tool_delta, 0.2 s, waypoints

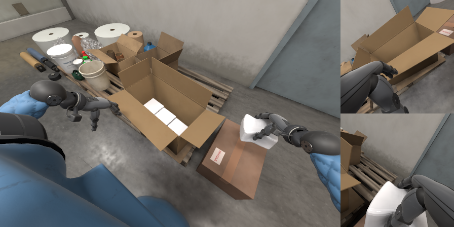R 384 481 262, -20 96 21, 41 -11 91, 82, tips 16 -1 125, 28 95 125, 6 100 125, -18 111 118. L -278 451 287, -10 99 -14, -58 -17 -80, 96, tips 17 13 122, 29 -106 124, 6 -107 125, -18 -107 121. Camera 990, 0 82 58, 100 0 0

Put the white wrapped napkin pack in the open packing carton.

R517502480501500496485t501520502i499489501m500490500r500498501 L476498508510501501500
